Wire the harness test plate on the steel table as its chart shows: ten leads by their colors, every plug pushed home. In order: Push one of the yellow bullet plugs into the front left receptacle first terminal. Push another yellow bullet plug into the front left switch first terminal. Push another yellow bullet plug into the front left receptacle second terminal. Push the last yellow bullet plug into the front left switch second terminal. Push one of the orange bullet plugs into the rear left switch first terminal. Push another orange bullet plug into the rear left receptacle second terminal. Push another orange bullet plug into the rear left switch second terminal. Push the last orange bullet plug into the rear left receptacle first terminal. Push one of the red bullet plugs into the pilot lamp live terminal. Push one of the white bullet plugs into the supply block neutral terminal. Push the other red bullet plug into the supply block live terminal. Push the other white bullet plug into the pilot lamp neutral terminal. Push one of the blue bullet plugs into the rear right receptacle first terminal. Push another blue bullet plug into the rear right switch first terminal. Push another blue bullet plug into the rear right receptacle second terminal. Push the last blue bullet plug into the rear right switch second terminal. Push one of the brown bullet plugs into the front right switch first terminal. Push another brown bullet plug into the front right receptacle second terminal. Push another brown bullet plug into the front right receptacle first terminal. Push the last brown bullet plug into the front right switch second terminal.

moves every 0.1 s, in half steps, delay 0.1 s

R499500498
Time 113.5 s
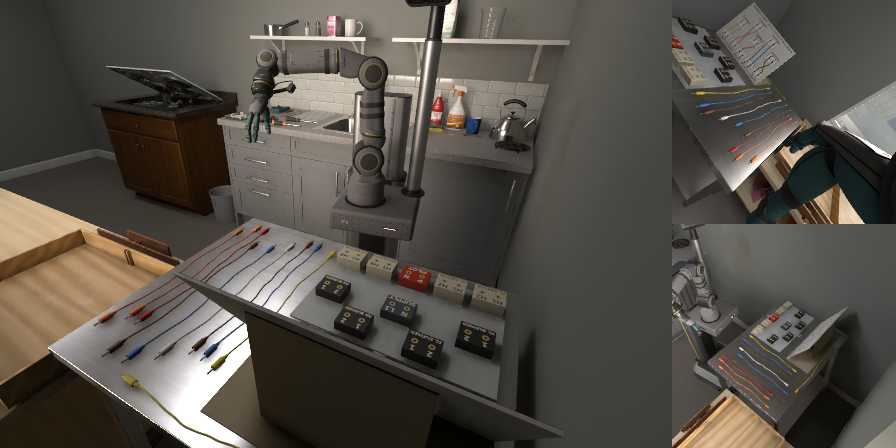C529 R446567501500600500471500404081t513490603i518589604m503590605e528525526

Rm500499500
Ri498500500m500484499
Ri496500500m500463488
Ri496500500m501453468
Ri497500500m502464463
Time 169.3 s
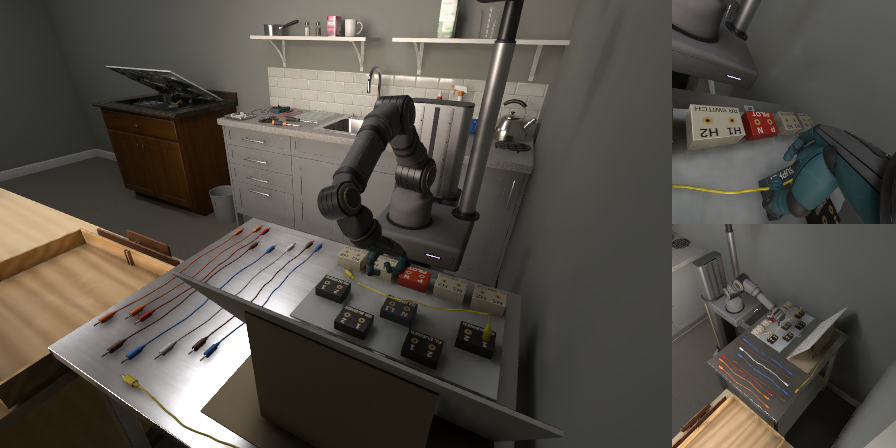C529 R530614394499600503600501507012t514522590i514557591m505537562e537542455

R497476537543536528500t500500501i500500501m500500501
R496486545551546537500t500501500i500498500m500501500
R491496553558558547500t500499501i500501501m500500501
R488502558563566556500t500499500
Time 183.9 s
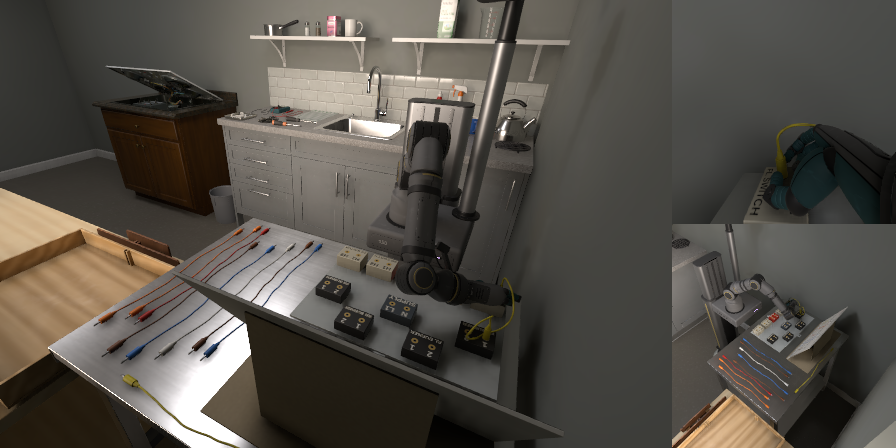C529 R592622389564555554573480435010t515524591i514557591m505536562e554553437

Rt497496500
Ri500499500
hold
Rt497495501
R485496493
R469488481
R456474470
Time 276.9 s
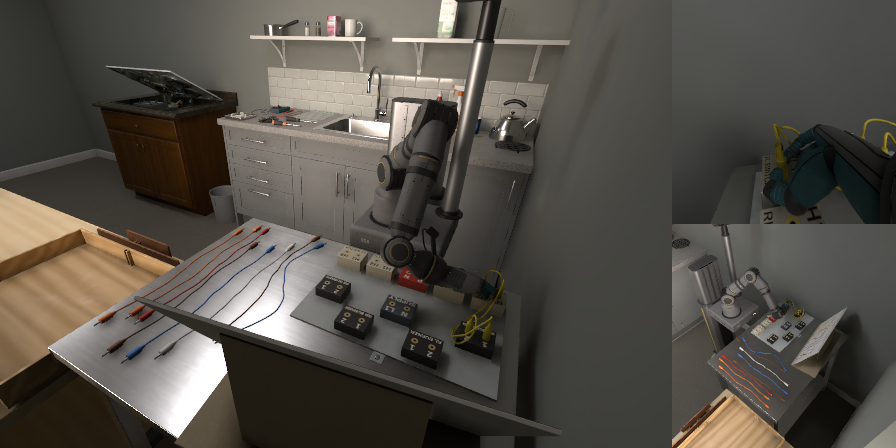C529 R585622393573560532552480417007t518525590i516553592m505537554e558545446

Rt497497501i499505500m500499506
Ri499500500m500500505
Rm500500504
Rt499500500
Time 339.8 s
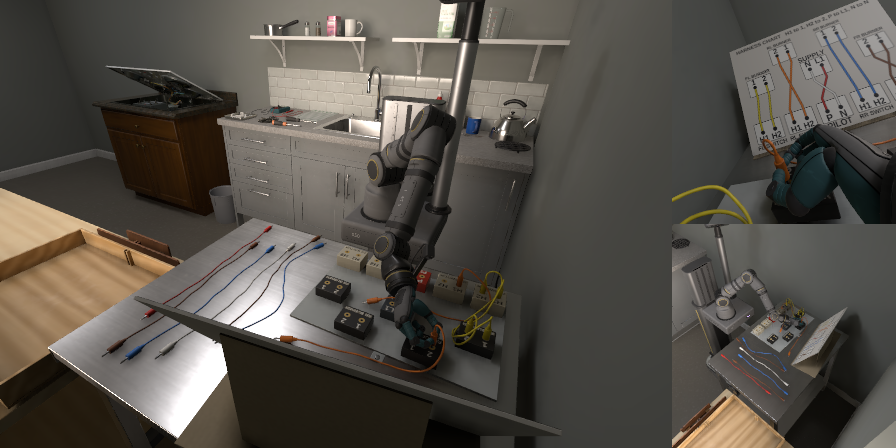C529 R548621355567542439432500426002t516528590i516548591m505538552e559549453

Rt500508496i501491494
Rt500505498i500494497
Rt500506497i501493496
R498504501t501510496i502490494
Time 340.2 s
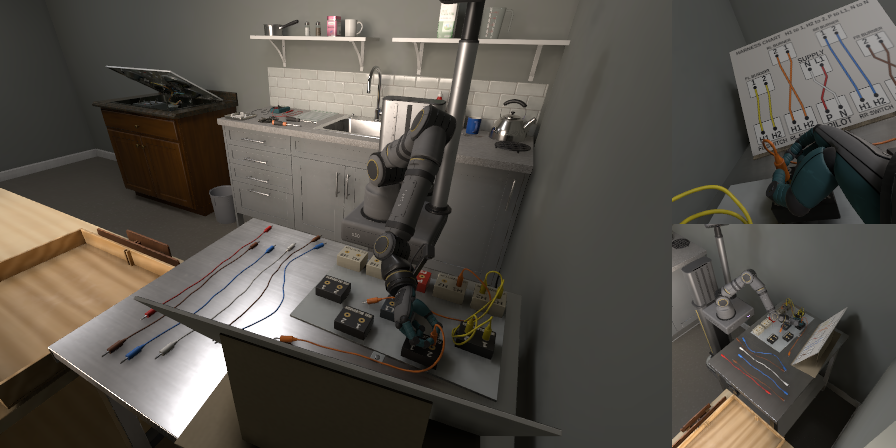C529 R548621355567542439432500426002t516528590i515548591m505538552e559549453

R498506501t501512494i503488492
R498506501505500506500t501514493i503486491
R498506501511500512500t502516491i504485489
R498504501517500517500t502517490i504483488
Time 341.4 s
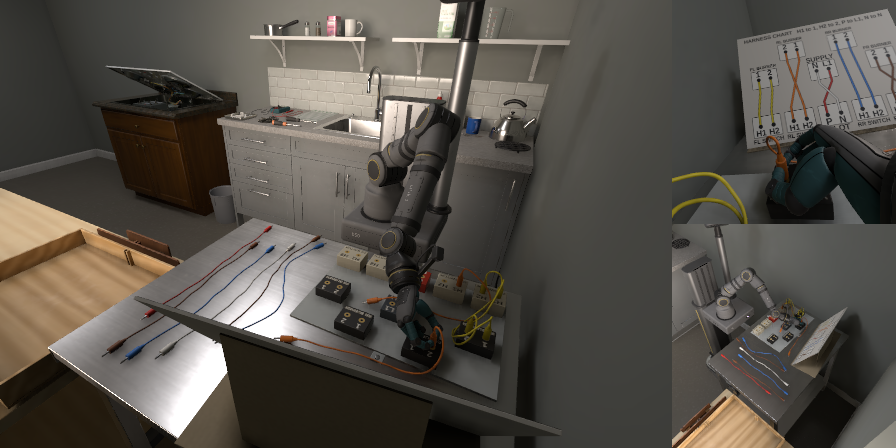C529 R548623355560555442433494426001t517529590i516548591m505538552e563549454

R497512502495500506500
R498512501495500506500
R500512503495500506500
R500514503495500506500
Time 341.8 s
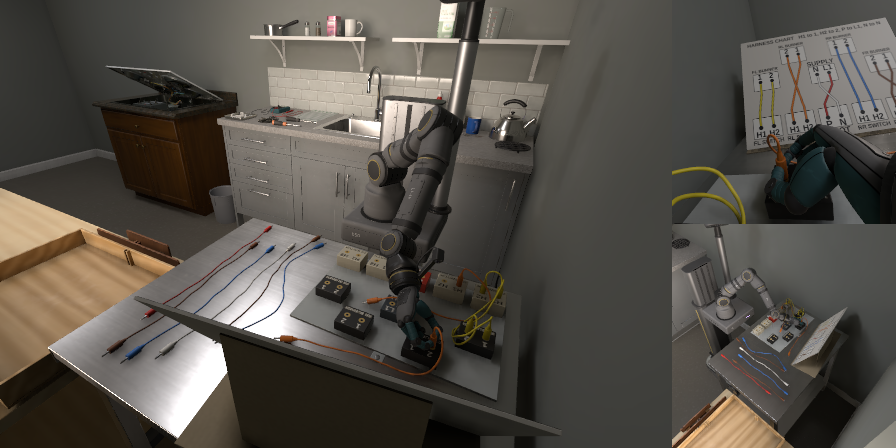C529 R548623355558555440433489426001t518529590i516548591m505538552e565551454

R500514503495502506500t498516491i504483488
R500516503495502506500
R500516503495500506500
R498518501495500506500
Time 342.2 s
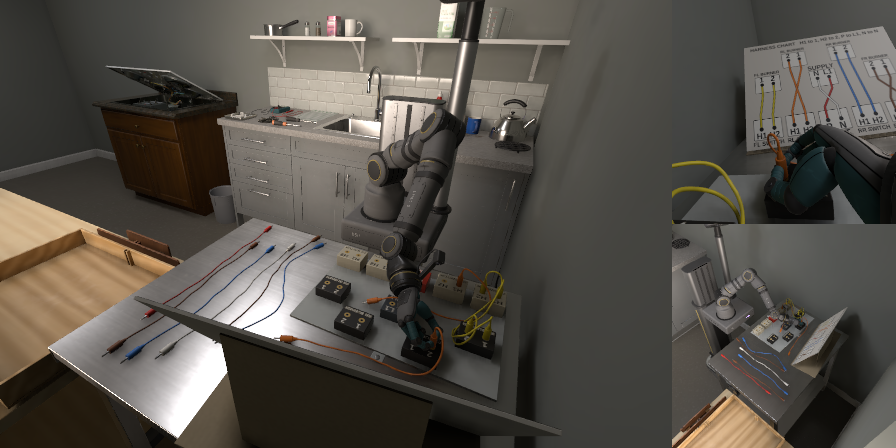C529 R548624355556554437433484427001t519529589i516548591m505538552e567552453

R498516501495500506500
hold
R498516501
hold
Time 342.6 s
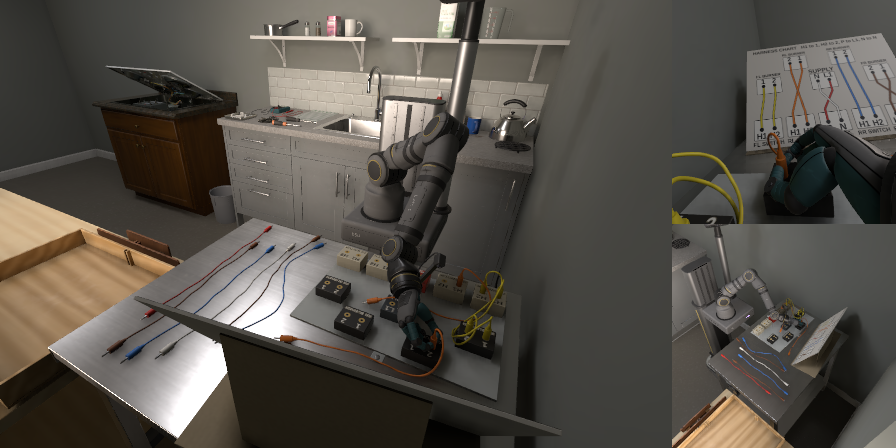C529 R548625355554554436434480428001t519530589i515548591m505538552e568554453

hold
Rt499516490i504483489
hold
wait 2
R498506501t498512494i503487492
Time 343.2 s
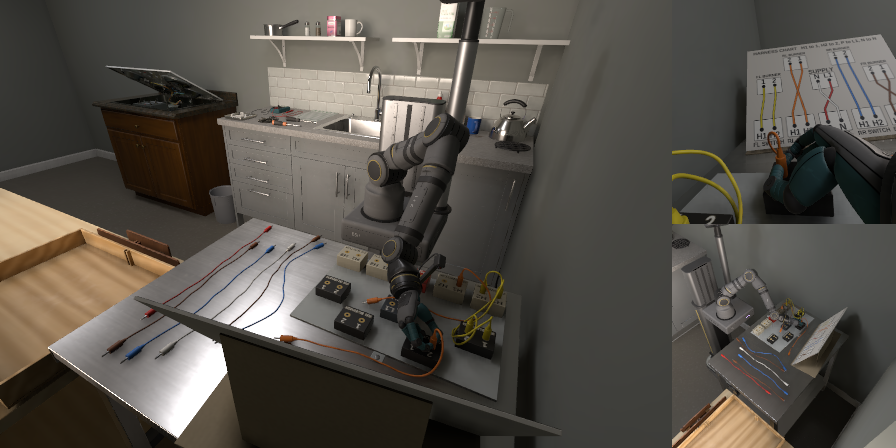C529 R548625355554554436434480428001t520530589i515548591m505538552e568554453

R497500500t499504498i501495498
R497498500t500499500i500501500
Rt500498500
Rt500498500i500502500
Rt500498500i500502500
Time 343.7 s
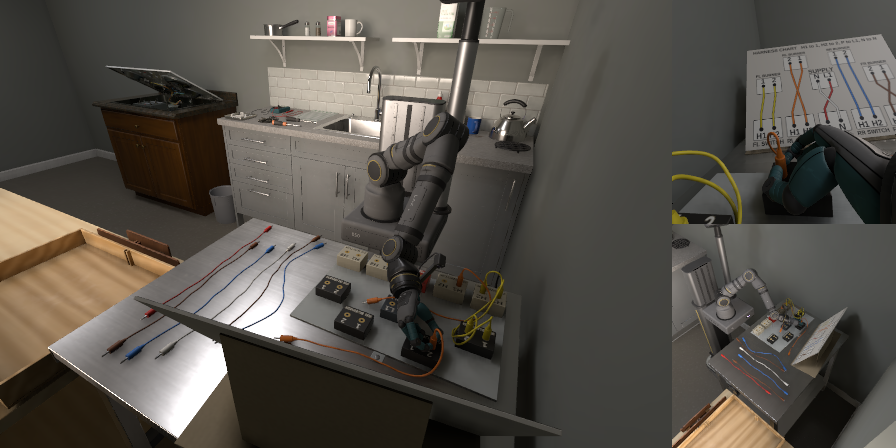C529 R548625355554555436434480428004t520527589i515550591m505538552e568553453

Rt499494502i499506500m500499501
Rt496493502i499506500m500499505
Rt495496501m500498506
Rt496499500m500499506
Rt497501500m500500505
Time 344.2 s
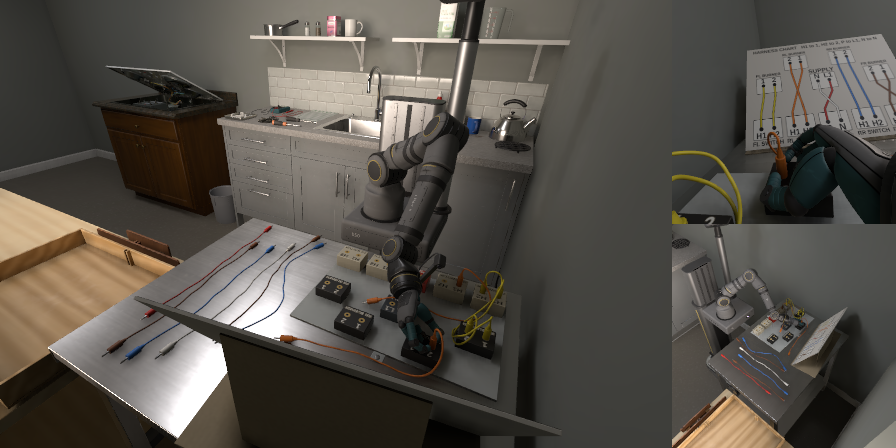C529 R548625354554555436434480428012t517522591i514556591m505536557e568553453

Rm500500504
R493492507t497501500
R482480520t497501500
R469456532e487462527
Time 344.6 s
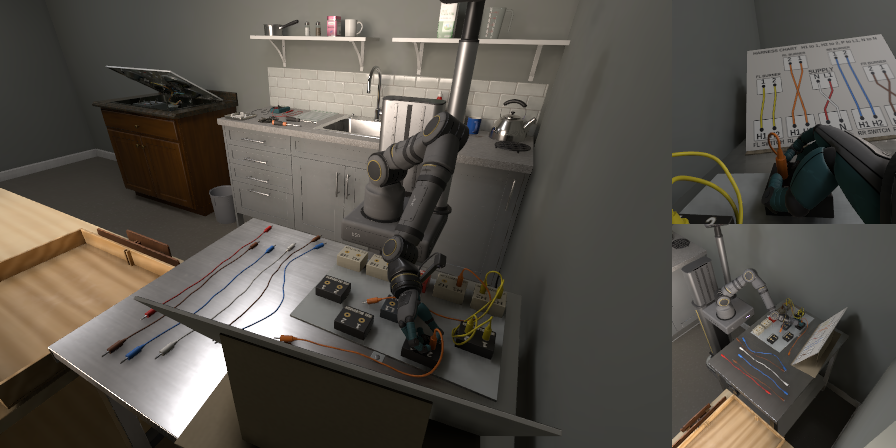C529 R547624355554555436434480428011t514523591i514556591m505536562e567552454

R459428539501498502500e476440545
R451420535505496511500t501500500
R444430525514494522500
R428452513524492540500
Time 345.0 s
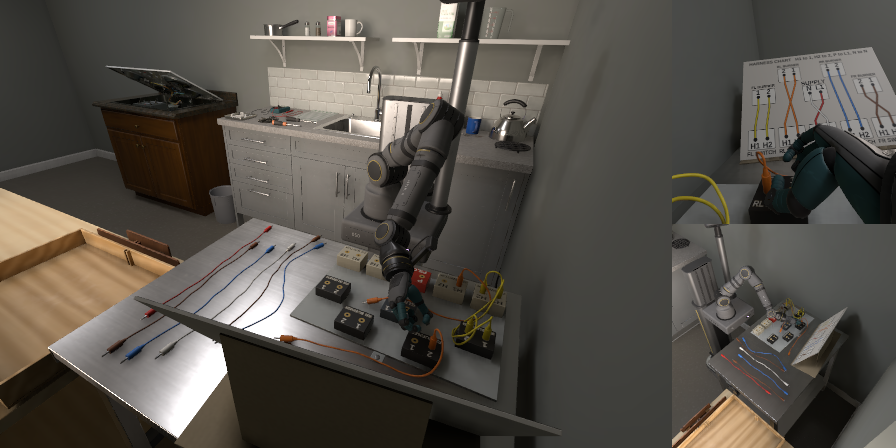C529 R541614360553557437435479427011t514523591i514556591m505536562e563543461

R406472506534488557500
R385484504544484574500e456482507
R363490505552482589500e461494494
R349492505556480598500e480512475
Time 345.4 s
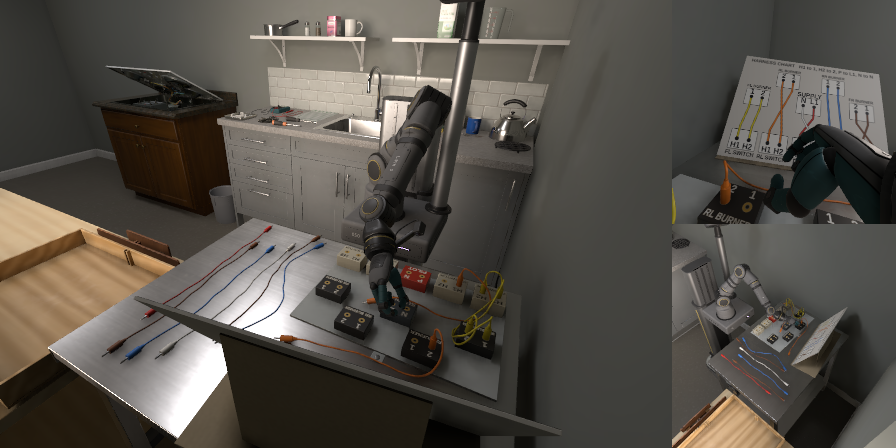C529 R527611362535581453448475418011t514523591i514556591m505536562e556539463

R341492506558480601500e503536456
R343496507559480603500
R348500508558480601500
R363508508555480593500
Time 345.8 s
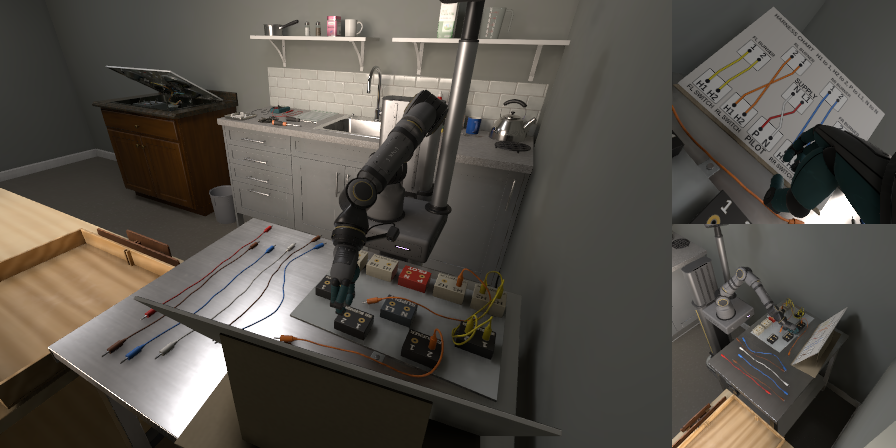C529 R497610364481597487473482405011t514523591i514556591m505536562e557546455

R380518508548482581500
R406538506540486565500
R432556505528490546500
R457564502517494530500
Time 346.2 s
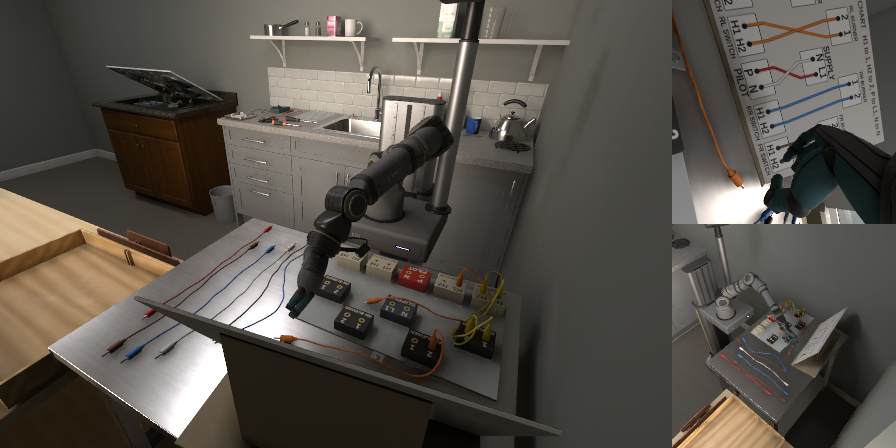C529 R479614365445583505486497401011t514523591i514556591m505536562e558558446

R477556502
R490538503
R497520502501500502500
hold
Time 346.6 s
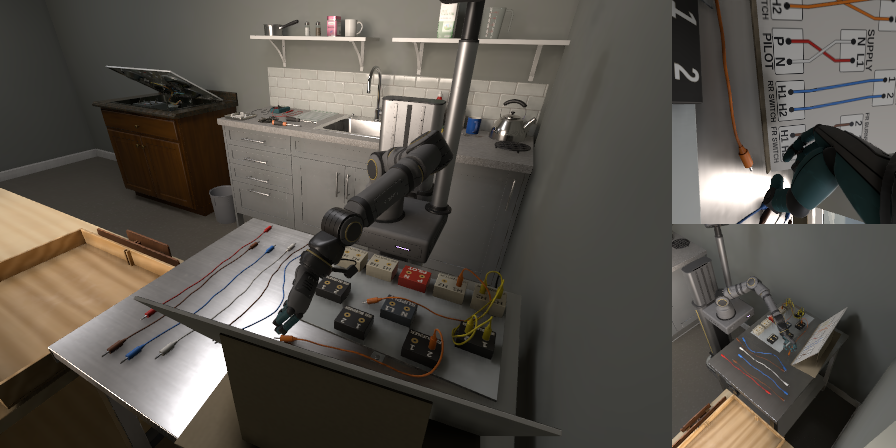C529 R476622366439579507488500401011t514523591i514556591m505536562e557562443

hold
hold
hold
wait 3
R503510500500496500500
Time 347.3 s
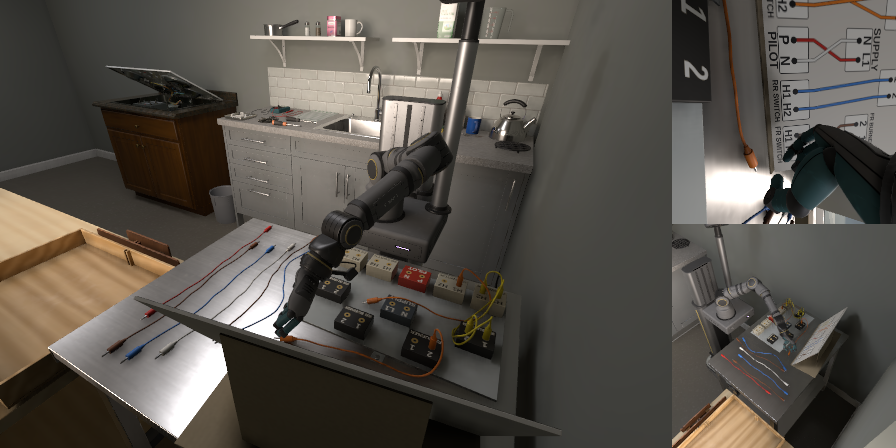C529 R476622366439579508487500401011t514523591i514556591m505536562e557562443

R504524499500490500500
R507542500500486500500
R507552500498486501500
R506548501
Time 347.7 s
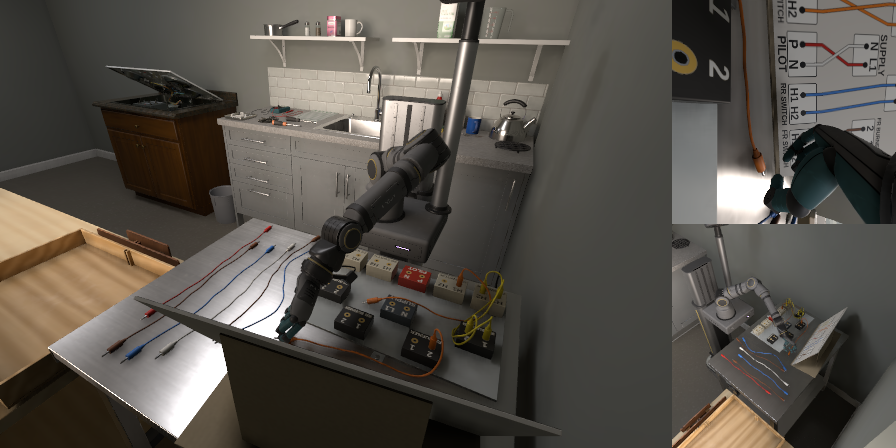C529 R477627365439579504494500400011t514523591i514556591m505536562e554560444

R503538500500494500500t500502500i500497500
R501526502t500505500i500495500
R500516500
R500508500500500500500i500495500
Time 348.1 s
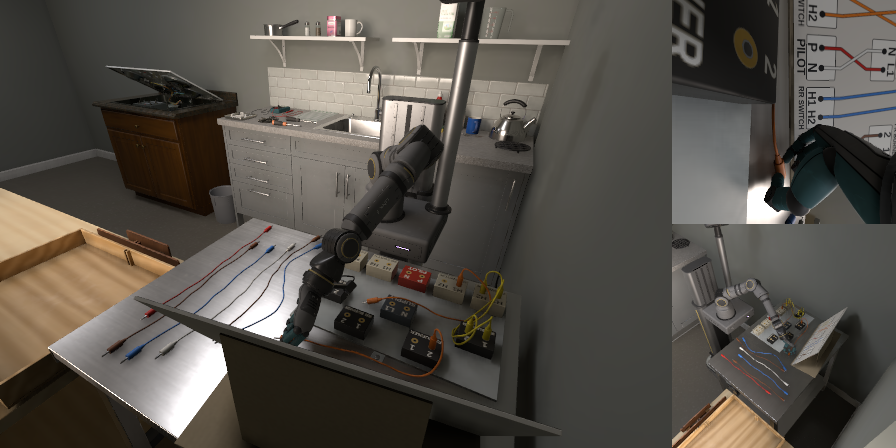C529 R478633365438579502496500400005t514526591i515552592m506536562e551559444

Ri500495500
Ri501495500
Rt500498500i500499500
Rt501503497i501496497m500500499
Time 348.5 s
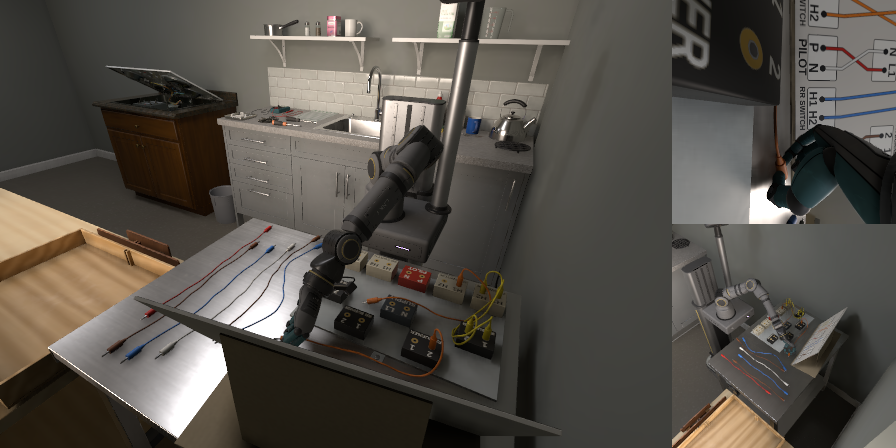C529 R478633365438579502496500400004t514527591i515549592m506536562e551559444

Rt502509494i502491494m500500497
Rt502514492i503487492
R498502501t501512494i502488493m500500497
Rt502514494i503487493m500500497
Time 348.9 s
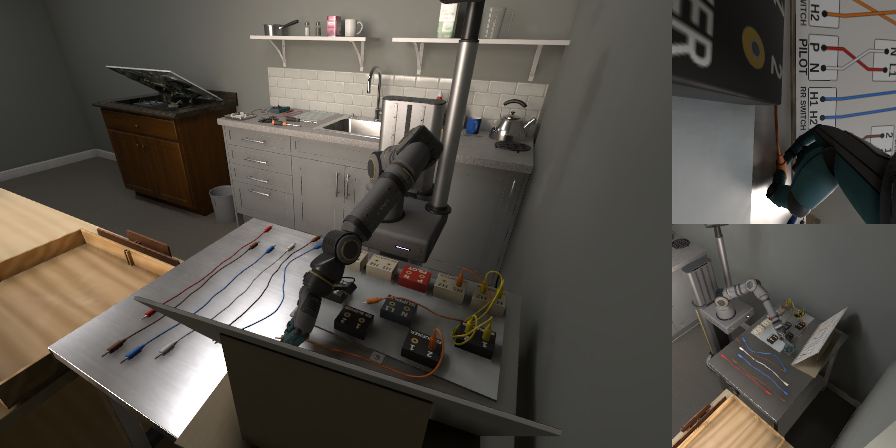C529 R478633365438579502496500400002t515528589i516548591m506536559e551559444

hold
Rm500500497
Rt502514493i503486492
R498494501
R498478501m500500498
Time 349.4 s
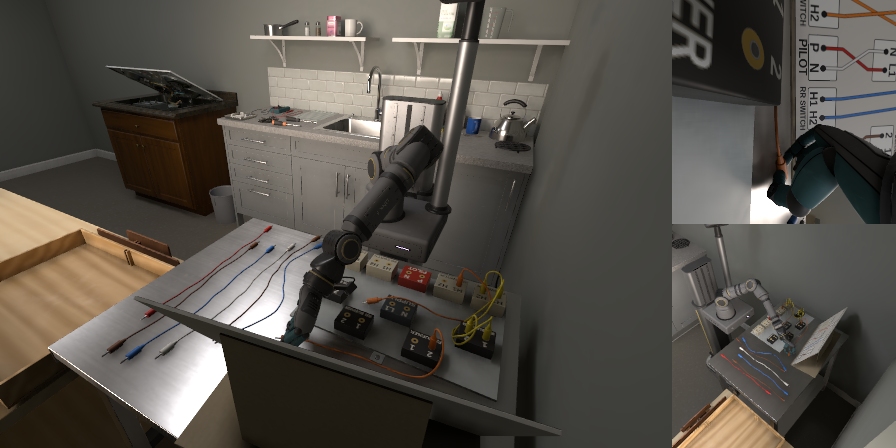C529 R478633365438579502496500400002t515528590i515548591m506536555e551559444

R498444501e515486511
R497400500t501510495i502490494m500501498
R502360503500500497500t500506497i501494497
R512330506501498492500
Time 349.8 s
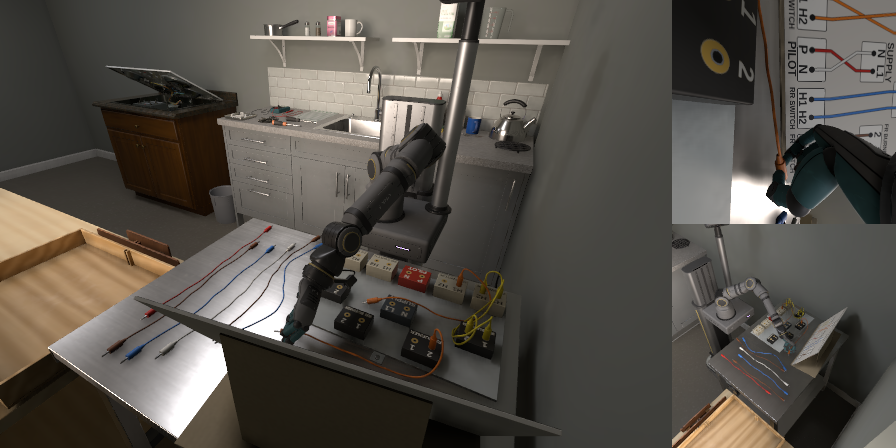C529 R478620365438579502496500400002t515528590i515548591m506537553e554556446

R532328517502498482500t500508496i501493496m500501499
R553348526504496468500t501509496i502491495
R582388539507494451500t501511495i502490494
R609430549509490434500t501512494i502488493
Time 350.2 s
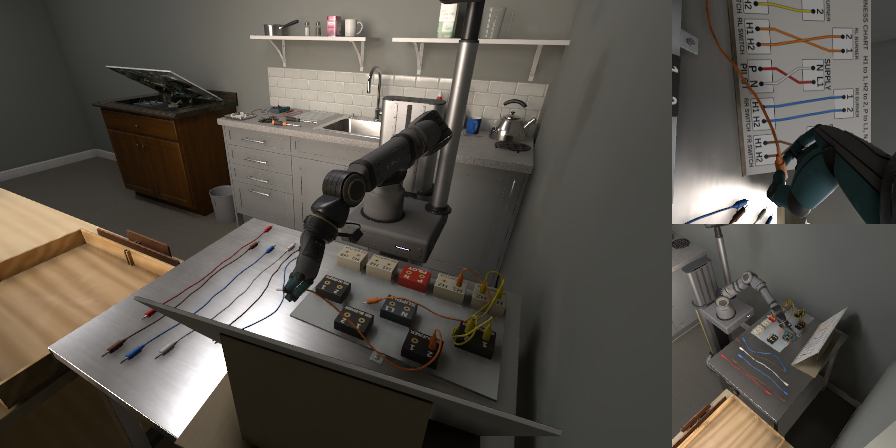C529 R484598367447585502498501400003t515528590i516548592m506538552e557548453

R636462562513488419500t502514493i503487492
R657484571514486406500t502514492i503486491
R673494575514484396500t502515492i502485490e473440569
R679498578515482391500
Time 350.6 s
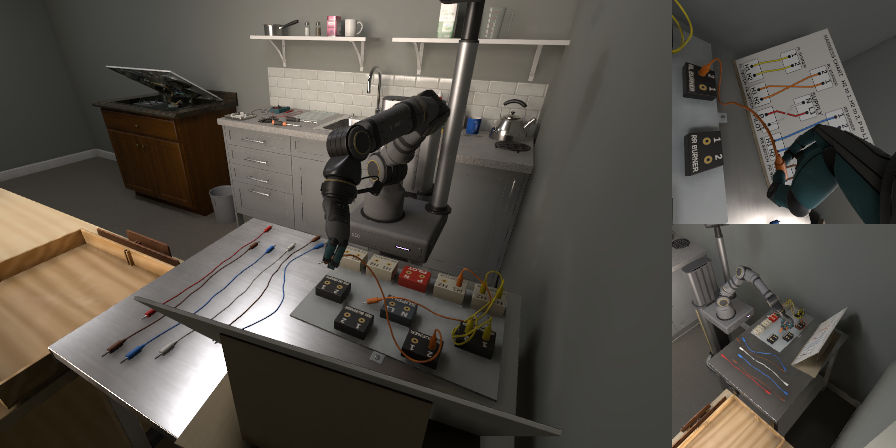C529 R506592377487599506506506400003t515528590i515548592m506538552e555538464

R684500577515482391500
R684502577515482391500
R677504575516482395500
R663504570513484402500
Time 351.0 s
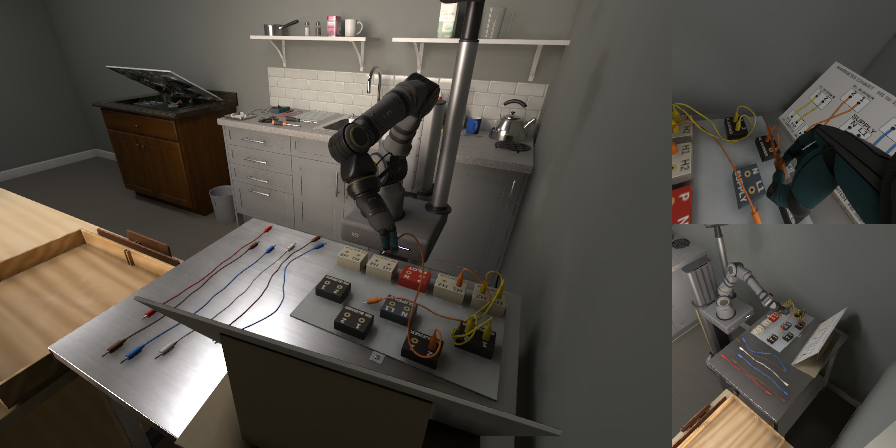C529 R537592390543589515519507402002t515528590i515548592m506538552e550532473

R641510559512486415500
R617520549509490430500
R586542537507492448500
R558570525504496465500
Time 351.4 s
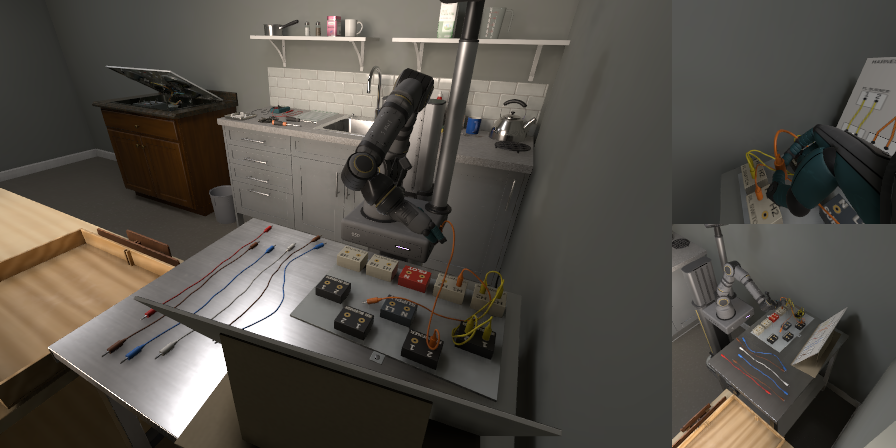C529 R561593400576560524529502404002t515528590i515548592m506538552e550531473

R531594515504498478500t501514493i503487492
R515608507t501510496i502491495e523550426
R504600502t501508496i502492495
R498580501t501510495i502490494
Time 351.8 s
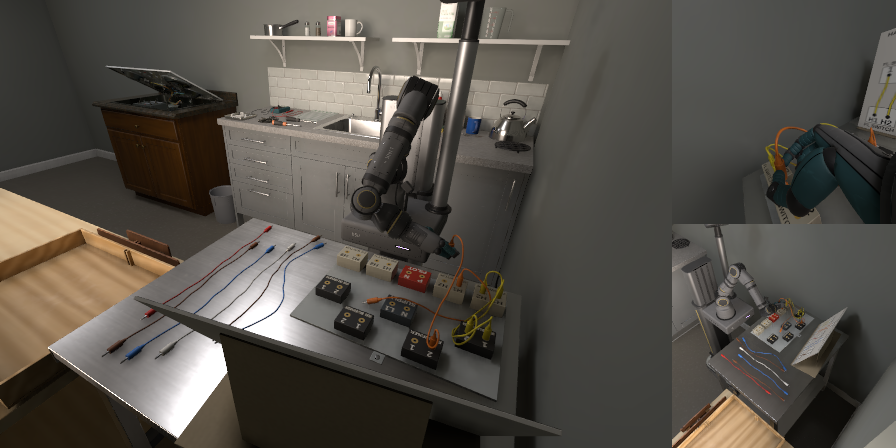C529 R567607402583550526530500405002t515528591i516548592m506538552e553538463

R498550501t501511494i501489493
Rt501513494i501488493
Rt501508496i500491495
Rt501507497i501492496
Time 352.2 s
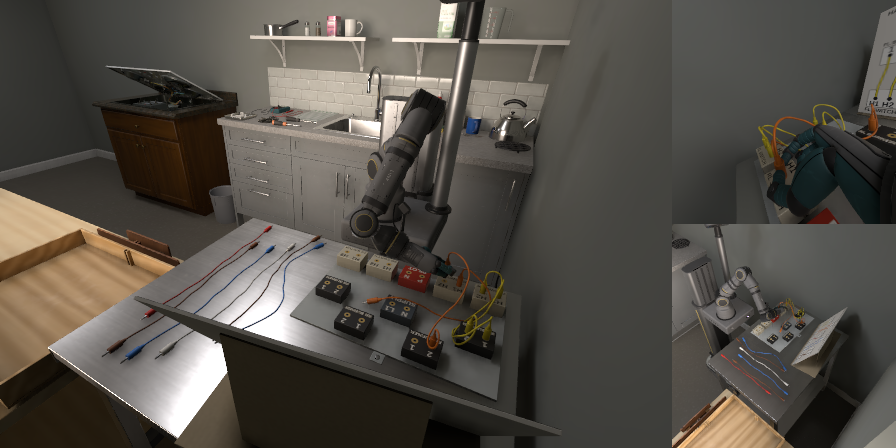C529 R567616402583550526530500405002t514528591i515548592m506538552e554541459

hold
hold
hold
hold
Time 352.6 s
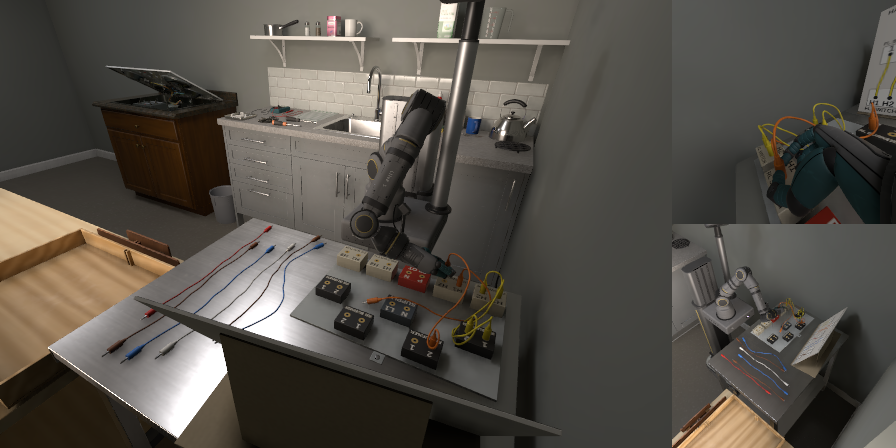C529 R567616402583550526530500405002t515528591i516548592m506538552e554541459

hold
hold
R496504498497500512500
R494510495494500522500
R495514494492498523500
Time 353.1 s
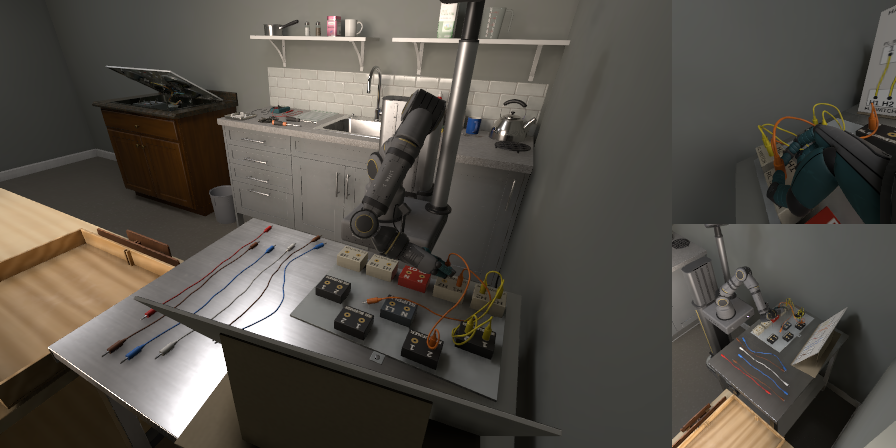C529 R566616402580554526530500405003t515528591i516548592m506538552e554541460

R496514495494498516500
R498514497
R497512500
hold
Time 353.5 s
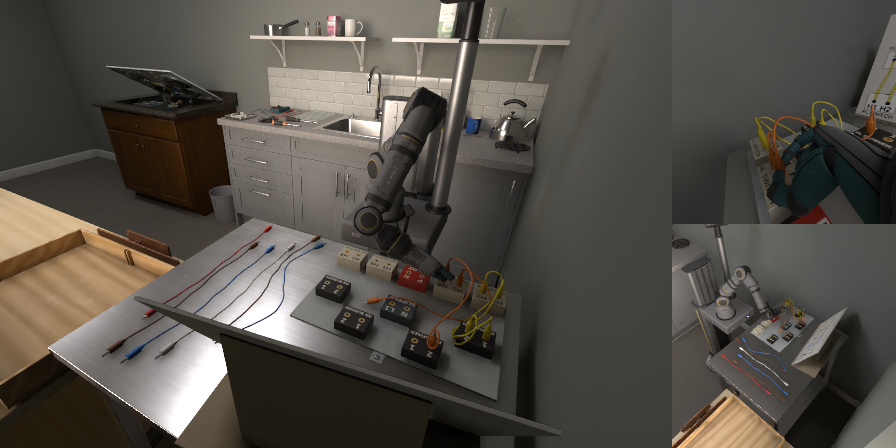C529 R566619401576560525531500405003t515528591i516548592m506538552e555541460

hold
Rt501508496i501492495
Rt501510495i501490494
Rt501511495i501489493
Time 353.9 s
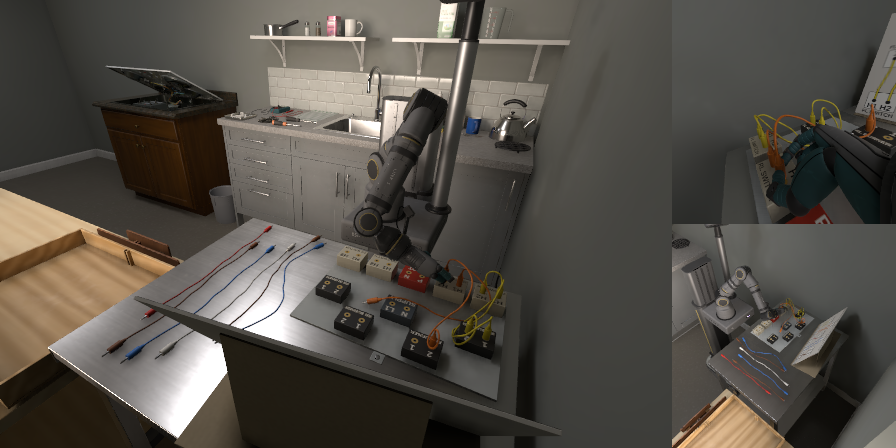C529 R566619401576560525531500405003t515528591i516548592m506538552e555541460

Rt501510495i501490494
Rt501512495i501489493
R500500500t501507497i500492495
hold
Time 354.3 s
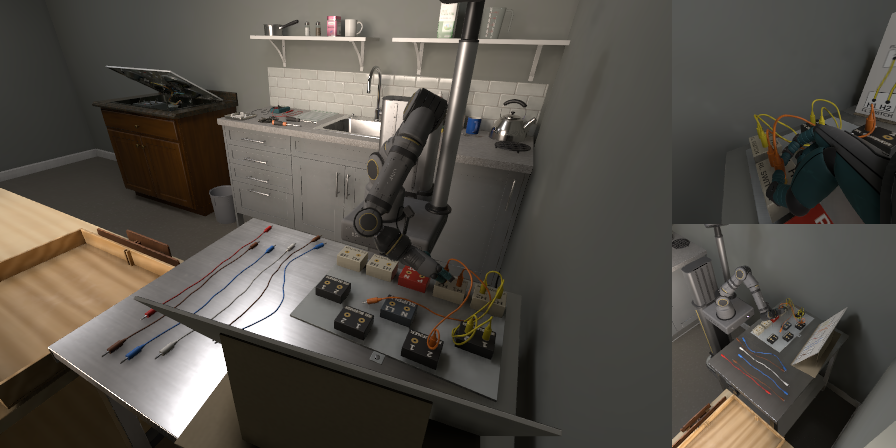C529 R566620402576560525531500405002t515528591i518547592m506538552e555541460

hold
Rt501509496i501491495
Rt501511495i502490494
Rt502515492i503486491
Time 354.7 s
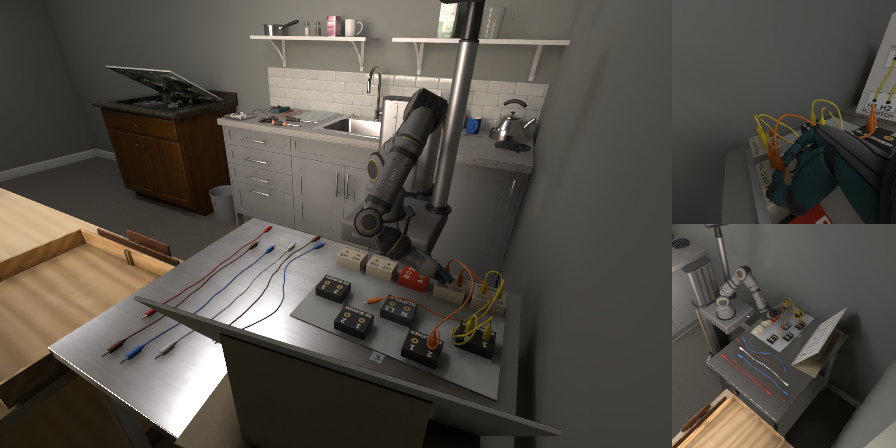C529 R566620401576560525531500405003t516528591i516547592m506538552e555541460

R499504498t501512494i502488493
Rt501511495i502490494
R499508498t501513493i503488492
R500508500t501515492i502486491
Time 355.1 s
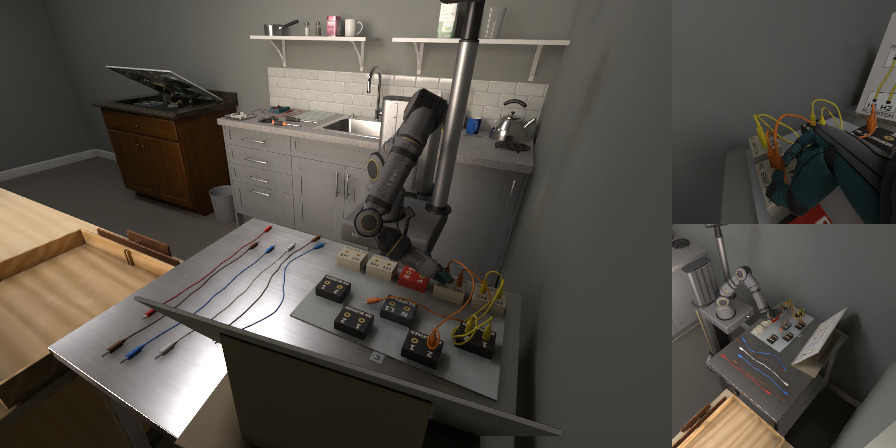C529 R566620401576560525531500405002t516528591i519547592m506538552e555541459

R499508498496502498500t501517491i500485490
R498508501494502499500t501519489i503484488
R497506502490500497500t501520487i504482486
R498508501492500499500
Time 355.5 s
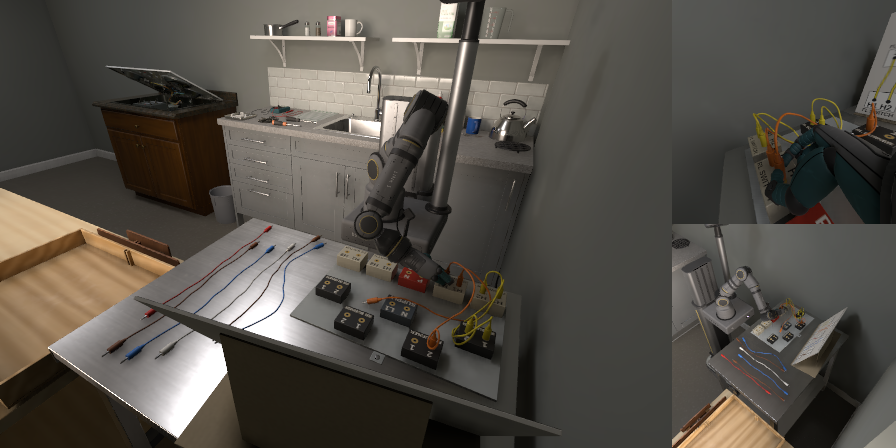C529 R566621401577560523530497405002t517528591i516547592m506538552e555542459

R498510501490500497500i504482487
R498510501493500497500
R498510501492500496500
R500512503493500497500
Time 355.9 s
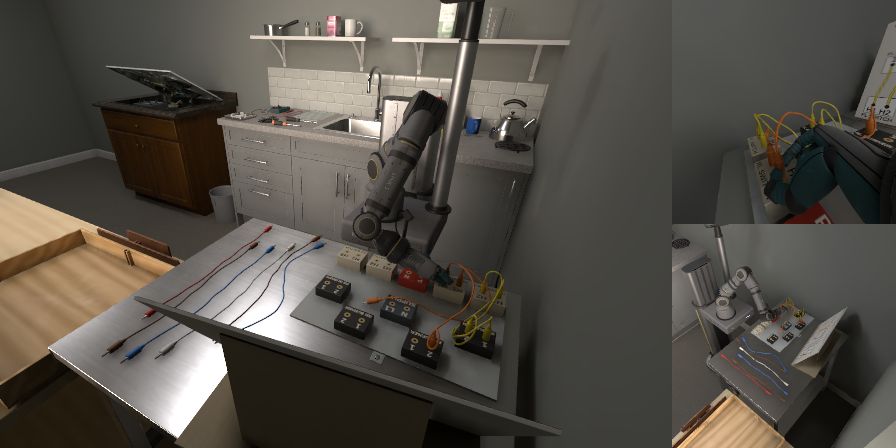C529 R566621401577560520531493405002t518528591i516547591m506538552e555542458

R500512503492500499500
R500514503492500499500
R500514503492500496500
R500514503492500496500
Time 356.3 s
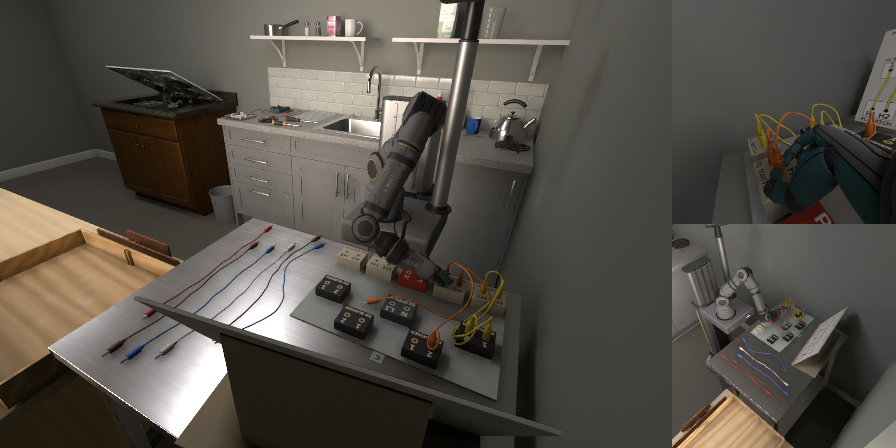C529 R566622401578560517530487406002t519528591i516547591m506538552e554543457

R498514501492500496500
R498512501493500497500t497519488
R498512501493500497500
R498512501494500499500
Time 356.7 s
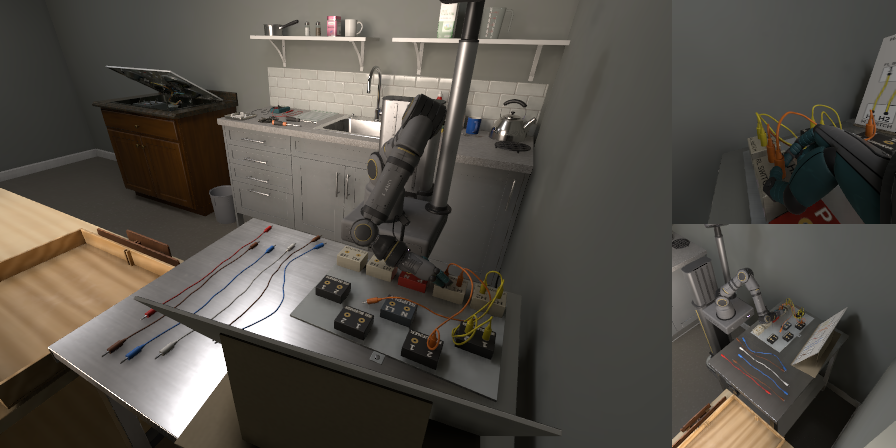C529 R566623401579559515530483406001t520529590i516547591m506538552e554544456

R498514501
hold
R498514501500500500500
hold
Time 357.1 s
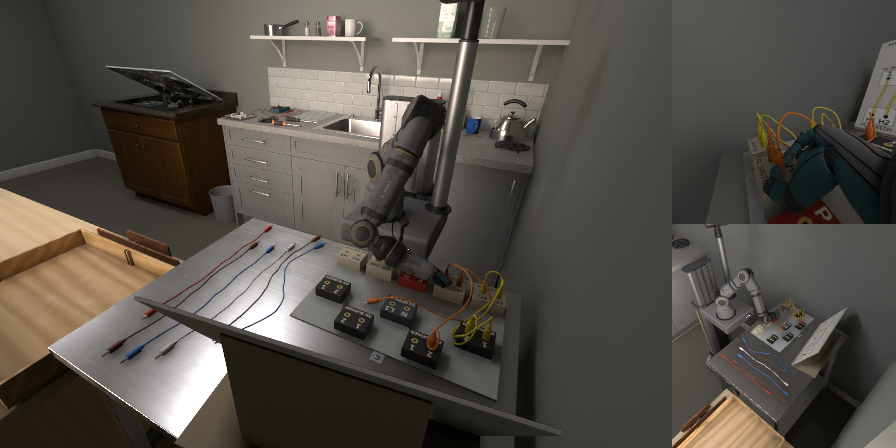C529 R566623401580559513530480407001t520529590i516547591m506538552e554544456

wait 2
R500506500t498511494i502489494
R499502498t500501500i500499500
R499500498t500499500i500501500
Rt499498500i499502500
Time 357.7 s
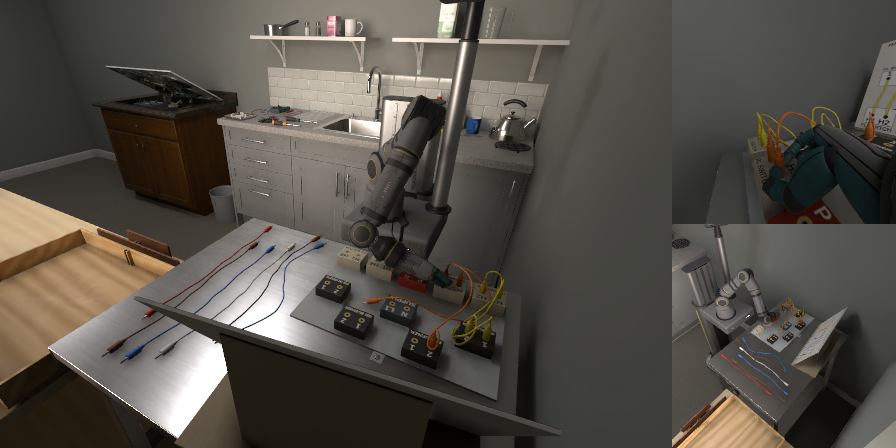C529 R566623401580559513530480407003t521528590i516548591m506538552e554544456

Rt499498500i499502500
Rt500498500i500503500
R500498500t497493501i499507500m500499503
Rt495493501m500498506
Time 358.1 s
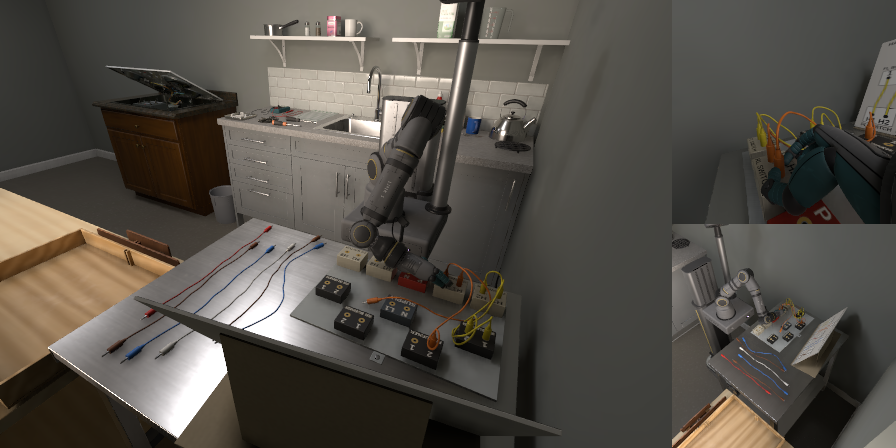C529 R566623401580559513530480407008t520524591i515552591m506538553e554544456

Rt495497500m500499507
Rt497501499m500499506
Rt497502499m500500504
Rt497502500m500500503
